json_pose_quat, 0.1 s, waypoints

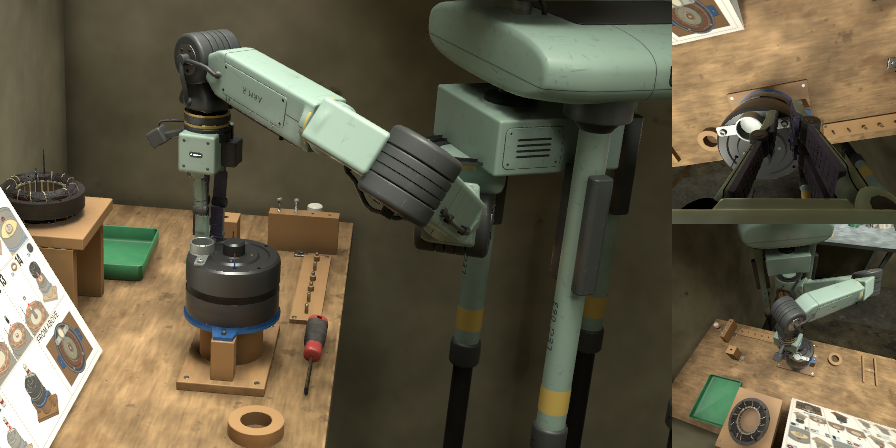R 586 -60 183, 0 0 -100, -56 -83 0, 14. Base. Camera 953 1373 768, -34 -87 -36, -94 34 6
{"arm": {"position": [0.586, -0.060, 0.183], "rotation": [0.000, 0.956, -0.295, -0.002], "gripper": 0.014}, "base": [0.000, 0.000, 0.000]}

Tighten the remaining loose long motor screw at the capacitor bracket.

{"arm": {"position": [0.587, -0.059, 0.182], "rotation": [0.001, 0.985, -0.171, -0.002]}}
